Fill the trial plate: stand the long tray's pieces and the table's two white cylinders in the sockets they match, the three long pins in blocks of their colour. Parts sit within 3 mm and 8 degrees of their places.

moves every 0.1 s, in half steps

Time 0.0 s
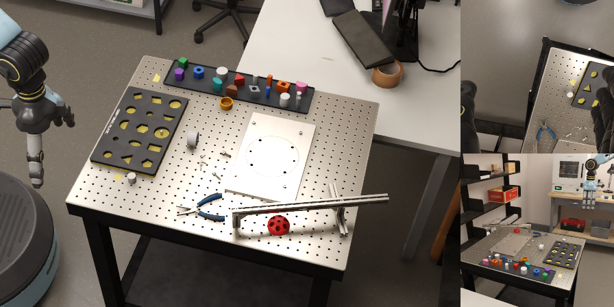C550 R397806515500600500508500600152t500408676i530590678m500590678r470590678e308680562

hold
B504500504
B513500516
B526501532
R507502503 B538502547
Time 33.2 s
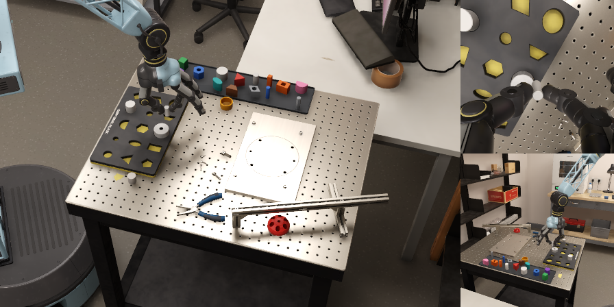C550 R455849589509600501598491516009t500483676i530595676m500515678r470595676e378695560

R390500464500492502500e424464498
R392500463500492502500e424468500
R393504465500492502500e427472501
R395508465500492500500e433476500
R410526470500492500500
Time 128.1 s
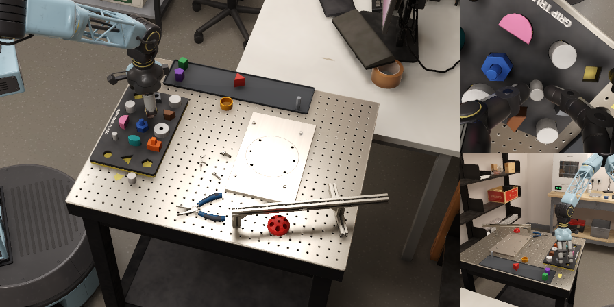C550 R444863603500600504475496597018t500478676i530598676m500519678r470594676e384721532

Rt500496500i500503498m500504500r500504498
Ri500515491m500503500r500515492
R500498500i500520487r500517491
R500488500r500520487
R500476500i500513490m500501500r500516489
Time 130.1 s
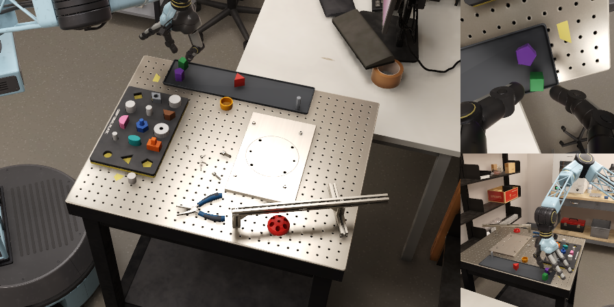C550 R465855654496600501416496554032t500471676i530624657m500527678r470622659e421736559

R503510505502496500500
R500500500
hold
hold
R500512500500500498500
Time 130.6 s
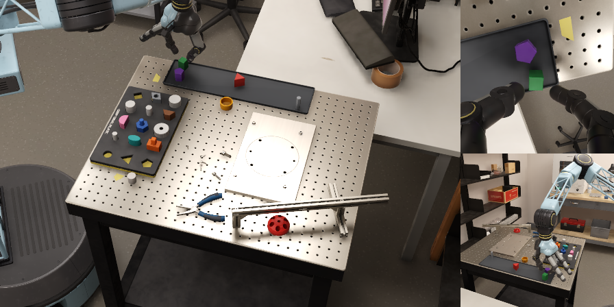C550 R465856655497600502415496553032t500471676i530624657m500527678r470622659e422737559

R500524498500498498500
R500532500
R500528500t500501500m500499500r500502498
R500522500t500505500m500495500
R500516498
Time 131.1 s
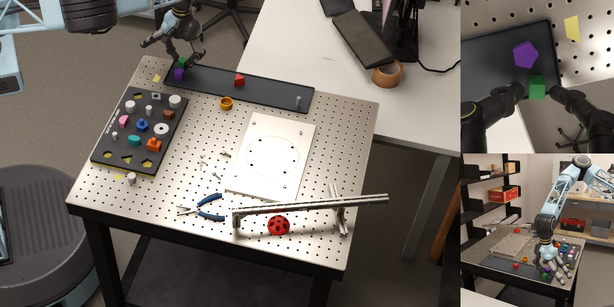C550 R466862655497600502415497552030t500472676i530624657m500525678r470622660e424740560

R500510498t500505500m500495500
Rt500505500m500495500e501506494
Rt500505500m500495500
Rt500505500m500499500
Rt500502499i500499501m500496498
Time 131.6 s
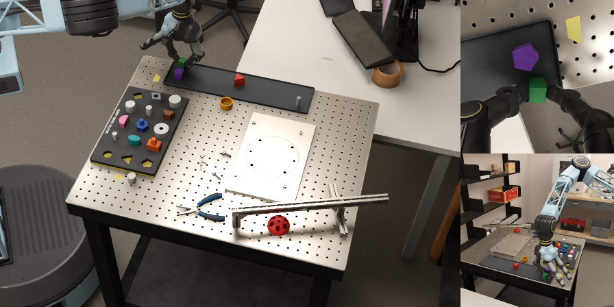C550 R466864654497600502415497552019t500478676i530624657m500520678r470621660e424741560

Rt500504498i500495505m500491497r500500499
Rt500506497i500493506m500487495r500495504
R500494500i500492506r500493506
R498482500t500507498i500492506r500494505
R500464500i500492506r500495503
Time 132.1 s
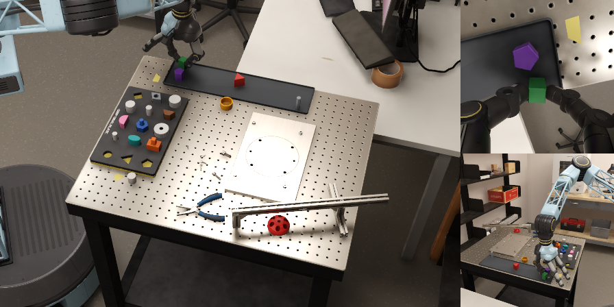C550 R465862654497600502415497552017t500478675i530615665m500519678r470613667e423740560

R500448500i500492505r500496503e482476493
R492444489500508500500i500492505r500498501e472468485
R471452471500524500500i500492505e458456474
R450466449500536500500i500492505e442446465
R435484432500544500500i500492504r500497502e430444458
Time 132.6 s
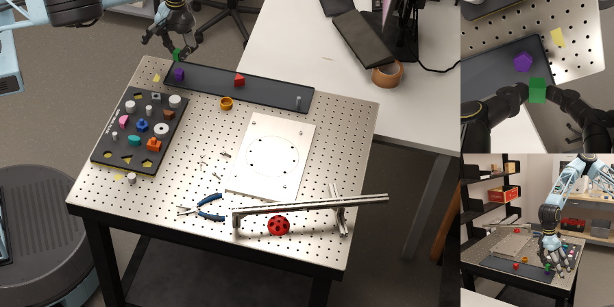C550 R460851649498600502423497564017t500479676i530603673m500519678r470608670e414730555

R429496423500548502500i500495502r500495503e423446455
R426498421500550502500i500497501e420446458
R426498421500548502500i500496501r500498501e416446462
R426500421498548502500r500498501e416446469
R431506427498546502500e423454475
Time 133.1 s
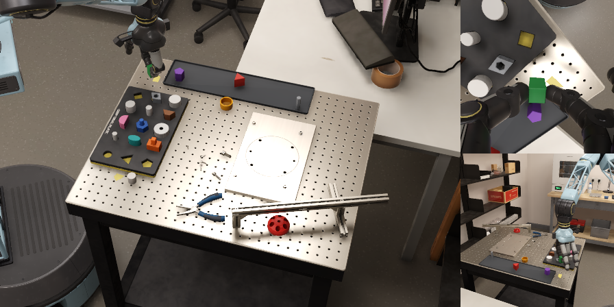C550 R442850630499600503456497590017t500479676i530595676m500519678r470603673e394716545

R442514439498540502500e439466482
R460524457500528502500r500498501e467484490
R481534479500514502500e500502498
R495534495e520512500
R500528500e523514501
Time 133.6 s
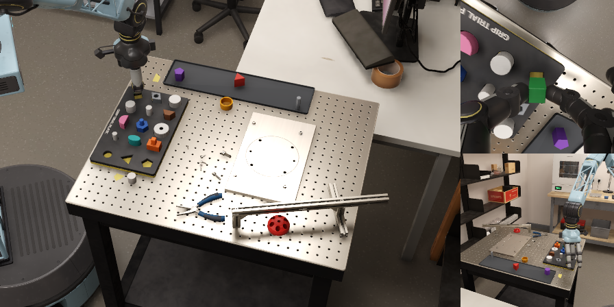C550 R433857620499600504476496597017t500479676i530594676m500519678r470601674e387713543

R500516502r500498501e515508503
Re507504503
hold
hold
hold
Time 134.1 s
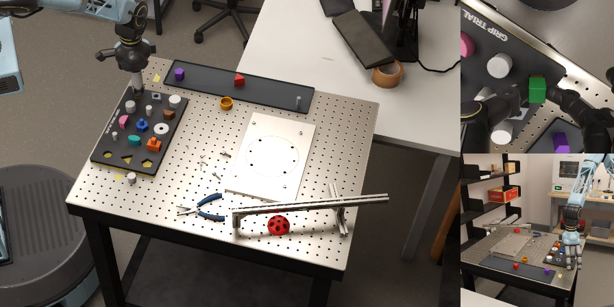C550 R433859620499600503476497597017t500479676i530594676m500519678r470599675e389714543

R500506500498500498500
R500510500
R498514500498498498500
R498514500
R498514500
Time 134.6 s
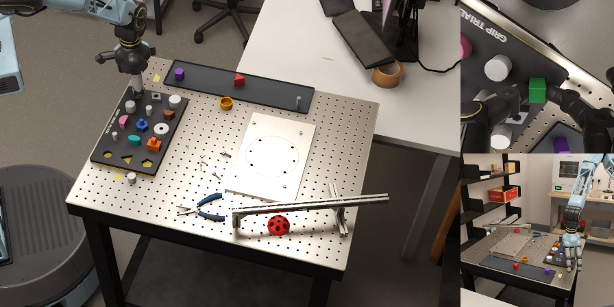C550 R433862621500600502475498597017t500479676i530594676m500519678r470599675e391714545

R500512500
R500508500
R500504500
hold
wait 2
Rt500504499m500494499
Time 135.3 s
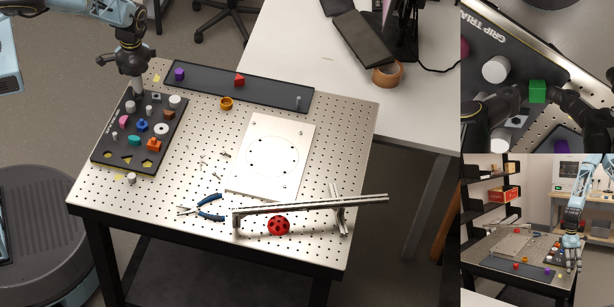C550 R433863620500600502475498597017t500479676i530594676m500519678r470599675e392715545

Rt500501500m500499500
Rt500499500m500501500
hold
Rt500499500m500501500
Rt500498500i500502499r500502499
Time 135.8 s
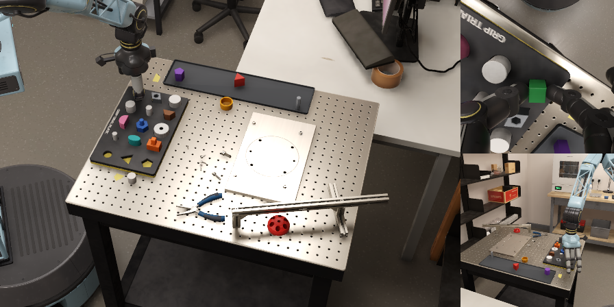C550 R433863620500600502475498597021t500477676i530594676m500521678r470599675e392715545

Rt500495500i500506498m500505500r500505497
Rt500494500i500517491r500514491
Rt500496500i500520489r500515490
Ri500519488r500516489
R500496500i500513490r500512491
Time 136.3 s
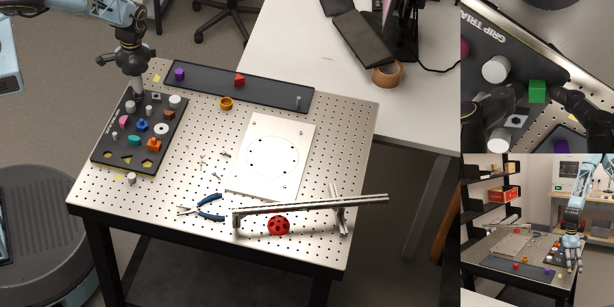C550 R433863621500600502475498597031t500472676i530616664m500526678r470616664e392715545

R500486500i500508493r500508493e491498494
R500474500i500505496r500505496
R500460500i500505496
R515458503500508500500t500497500i500505496m500503500
R543464509500520500500t500496500m500504500
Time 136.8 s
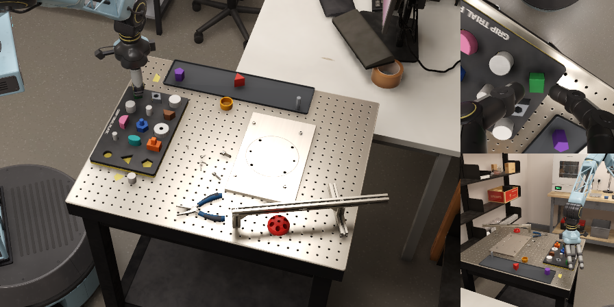C550 R434856621500600502477498597032t500471676i530624658m500526678r470625657e388711545

R573478515500530500500m500504500e524508515
R592490520500536502500e545520519
R599498522500538502500e554526525
R605500521500540500500e556524531
R603500523502540498500e554524532
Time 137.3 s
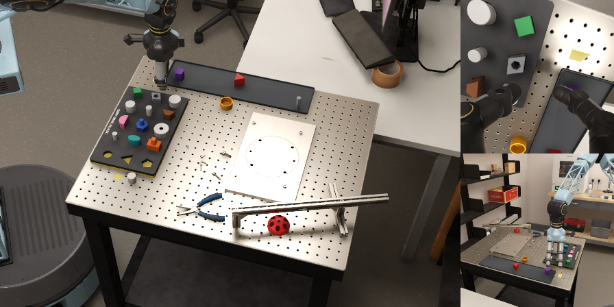C550 R456853625500600502507498600039t500468676i530625657m500530678r470624657e398716550

R603498521502540498500e552524534
R603500521500538498500e553524538
R603500523500538498500e551528540
R603500523499540496500e549528541
R603500521501540496500
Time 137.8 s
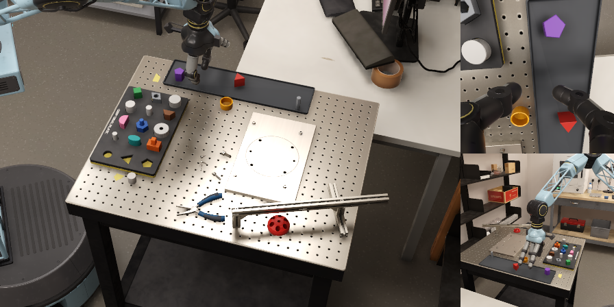C550 R482853631501600503541497591039t500468676i530625657m500530678r470624657e412723559

R603500523502540498500
R603502523500538498500
R590510520500534498500e546536544
R564518515499528496500e537534529
R538520506499518496500e522522516
